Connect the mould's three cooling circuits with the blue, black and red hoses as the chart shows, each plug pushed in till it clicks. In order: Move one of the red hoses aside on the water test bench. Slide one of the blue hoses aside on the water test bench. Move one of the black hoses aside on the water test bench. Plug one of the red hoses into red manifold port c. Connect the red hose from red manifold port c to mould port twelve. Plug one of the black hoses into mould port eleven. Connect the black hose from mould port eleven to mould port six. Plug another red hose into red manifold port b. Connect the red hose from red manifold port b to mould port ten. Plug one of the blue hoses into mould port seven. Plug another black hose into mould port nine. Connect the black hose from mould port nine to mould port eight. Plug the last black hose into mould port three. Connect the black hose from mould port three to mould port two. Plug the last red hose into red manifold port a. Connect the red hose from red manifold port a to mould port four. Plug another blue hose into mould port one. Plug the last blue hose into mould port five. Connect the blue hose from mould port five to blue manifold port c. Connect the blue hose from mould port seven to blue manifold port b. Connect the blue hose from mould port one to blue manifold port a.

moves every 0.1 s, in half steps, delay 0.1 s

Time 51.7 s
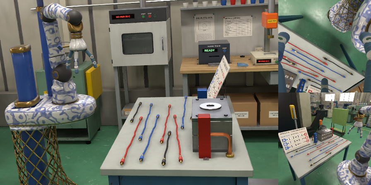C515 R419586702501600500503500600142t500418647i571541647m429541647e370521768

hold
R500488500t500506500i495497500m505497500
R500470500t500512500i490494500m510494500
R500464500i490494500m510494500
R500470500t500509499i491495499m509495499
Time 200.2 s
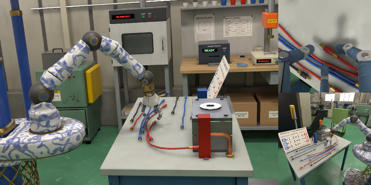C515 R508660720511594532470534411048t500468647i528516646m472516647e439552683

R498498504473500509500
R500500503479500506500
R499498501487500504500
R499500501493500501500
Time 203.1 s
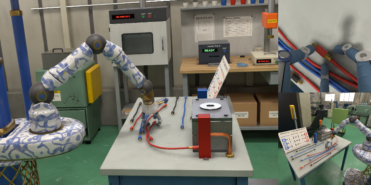C515 R508668717514588545474547416044t500469647i526515647m474515647e445555672

R499504499
hold
R499502501t500497500i504502500m496503500
R497502503i504503500m495504500
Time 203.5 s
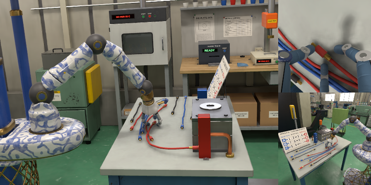C515 R507669717514588545474547416045t500469647i526515646m474514646e445555672

R496504504i505503500
R496502504i504504501m495504501
R494502503i504504501
R494502503m495503501
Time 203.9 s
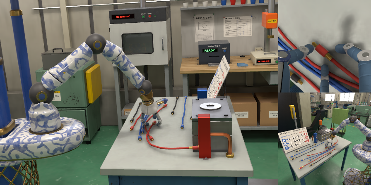C515 R507669718514588545474547416051t500466647i530516646m472517646e445554672

Rm495503501
hold
R499504501
Ri500504501
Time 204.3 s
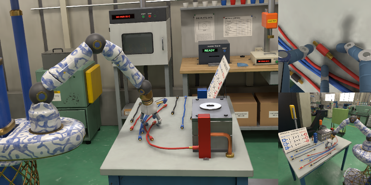C515 R506669718514588545474547416052t500466647i531516646m471517646e445554672

Ri499504501
R499504501499500501500t500501500i499502501m498501501
R500504503490502504500t500504499i495499499m503498499
R501504504481502506500t500508498i491496498m508495498
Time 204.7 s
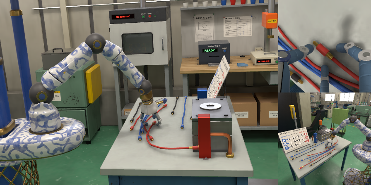C515 R506669718513590542473544415051t500467647i531516646m471517646e444554675

R503502506473500509500t500510497i488495497m511494497
R504498504471500510500t500508498m510494498
R504498502474502507500t500495502i504502502m496502502
R504498502477502505500
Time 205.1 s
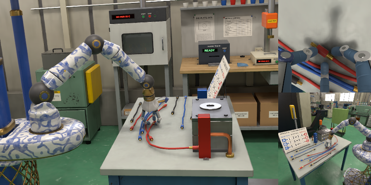C515 R507669718507597525470526408031t500476645i521512644m481511644e440557688

R501498501484500504500t500490502
R501500501491500502500t500493502i503502501
R501502501496500501500t500494501
Rm499501500
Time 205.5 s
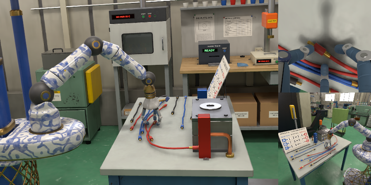C515 R507669719505598517470518406048t500466647i527515647m473515646e439559692

hold
Rt500502500
Rt500503500
R501502499
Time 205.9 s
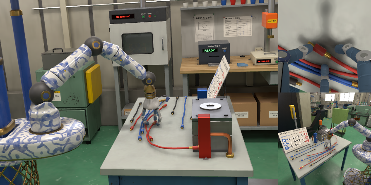C515 R507669719505598517470518406049t500466647i527516647m473516646e439560693

R501508499t500502499
R501512499
Rt500502499
hold
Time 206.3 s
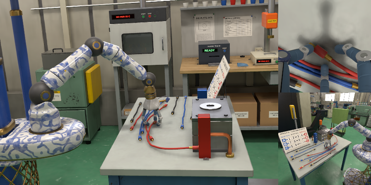C515 R507670719506598517470518406048t500467646i527515646m472516646e440560692

hold
Rt500502500i501501500
Rt500503500
R500508500
hold
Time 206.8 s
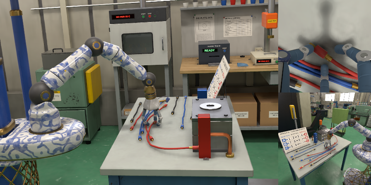C515 R507670719506598517470518406048t500467646i527516646m472516646e440560692

Rt500503500m500500501
hold
R499506499
hold
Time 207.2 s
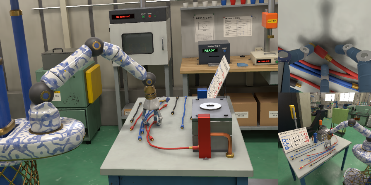C515 R507670719505598518470518406048t500468647i528516646m473516647e440560692

Rt500503500
hold
hold
hold
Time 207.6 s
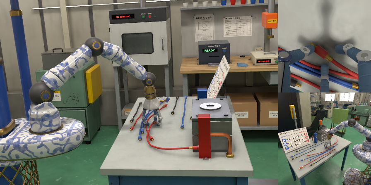C515 R507670719505598518470518406047t500468647i528516646m473516647e440560692

R500508497501500499500t500502499i496497500m505497500
R500508497504500499500t500501500i491495500m510494500
R500508497504500499500i490494500m511494500
R499506499504500499500i490494500m511494500
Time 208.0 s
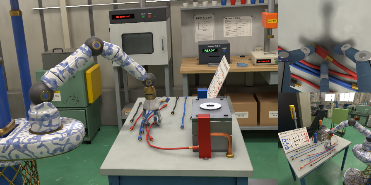C515 R507670718506598520470521407036t500469647i521512646m480511647e440559691

R497506497504500499500i490494500m511494500
R497506497504500499500i491495500m505498500
R497504497506502497500i496498500m505498500
R499504499506500497500t500505499i499500499m501500499
